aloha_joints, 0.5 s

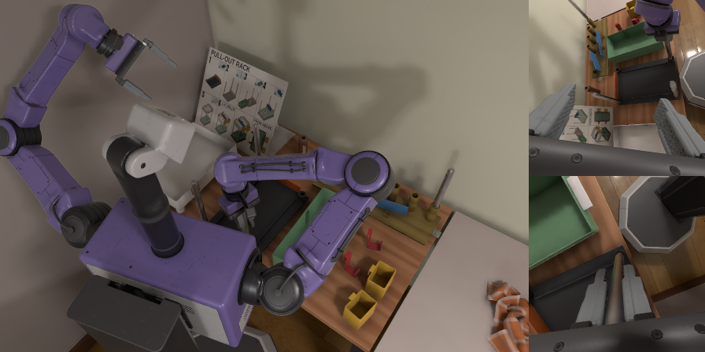R joints 125 29 75 132 -30 -96 65, 271 -64 212, -9 -14 -99, -84 54 0, 18. L joints 137 63 91 96 110 109 -112, 403 188 547, 12 -70 -71, -73 42 -54, 94. Torso joints 704. Base. Camera -278 -378 1186, 58 26 -77, 35 -94 -5
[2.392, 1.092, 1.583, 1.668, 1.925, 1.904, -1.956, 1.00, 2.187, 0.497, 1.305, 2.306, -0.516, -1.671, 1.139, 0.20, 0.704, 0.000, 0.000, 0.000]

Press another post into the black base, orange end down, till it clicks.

[2.392, 1.090, 1.582, 1.665, 1.924, 1.905, -1.957, 1.00, 2.117, 0.481, 1.268, 2.321, -0.631, -1.622, 1.155, 0.00, 0.703, 0.000, 0.000, 0.000]
